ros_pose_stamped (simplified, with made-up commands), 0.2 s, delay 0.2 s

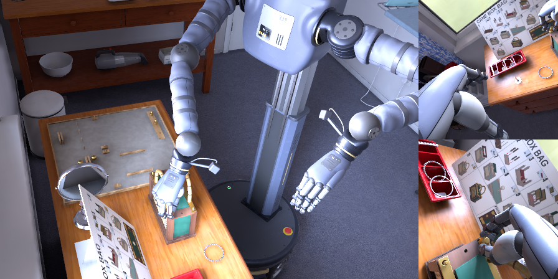R 650 97 148, 0 0 -100, 97 24 0, 9, tips 15 33 124, 24 57 125, 6 58 125, -10 43 56, -22 42 51. L 460 420 363, 0 0 -100, -99 17 0, 96, tips 15 12 123, 21 -106 124, 4 -106 125, -13 -107 122, -28 -104 102. Base. Camera 1247 684 1202, -58 -46 -67, -68 73 9
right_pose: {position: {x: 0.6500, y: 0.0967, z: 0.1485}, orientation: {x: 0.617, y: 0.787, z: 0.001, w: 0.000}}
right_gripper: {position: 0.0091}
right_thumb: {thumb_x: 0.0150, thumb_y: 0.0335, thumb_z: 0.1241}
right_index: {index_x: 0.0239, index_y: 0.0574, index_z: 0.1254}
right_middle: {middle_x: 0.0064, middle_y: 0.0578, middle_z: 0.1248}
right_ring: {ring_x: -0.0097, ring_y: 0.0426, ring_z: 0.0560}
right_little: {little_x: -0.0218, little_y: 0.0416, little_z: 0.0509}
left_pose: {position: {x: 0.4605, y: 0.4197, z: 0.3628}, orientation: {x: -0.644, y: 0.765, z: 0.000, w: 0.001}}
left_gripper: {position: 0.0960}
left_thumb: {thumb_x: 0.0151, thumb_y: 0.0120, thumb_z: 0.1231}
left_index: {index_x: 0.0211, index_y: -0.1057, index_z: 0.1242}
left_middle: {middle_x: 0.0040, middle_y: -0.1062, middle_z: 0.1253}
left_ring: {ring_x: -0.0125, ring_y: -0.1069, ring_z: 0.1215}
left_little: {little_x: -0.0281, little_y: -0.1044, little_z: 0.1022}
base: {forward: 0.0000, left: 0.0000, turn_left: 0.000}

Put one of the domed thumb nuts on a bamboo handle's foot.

right_pose: {position: {x: 0.6501, y: 0.0968, z: 0.1482}, orientation: {x: 0.617, y: 0.787, z: 0.001, w: 0.000}}
right_gripper: {position: 0.0200}
right_thumb: {thumb_x: 0.0149, thumb_y: 0.0277, thumb_z: 0.1245}
right_index: {index_x: 0.0242, index_y: 0.0637, index_z: 0.1255}
right_middle: {middle_x: 0.0064, middle_y: 0.0638, middle_z: 0.1250}
right_ring: {ring_x: -0.0098, ring_y: 0.0422, ring_z: 0.0569}
right_little: {little_x: -0.0215, little_y: 0.0416, little_z: 0.0508}
left_pose: {position: {x: 0.4605, y: 0.4199, z: 0.3627}, orientation: {x: -0.644, y: 0.765, z: 0.000, w: 0.001}}
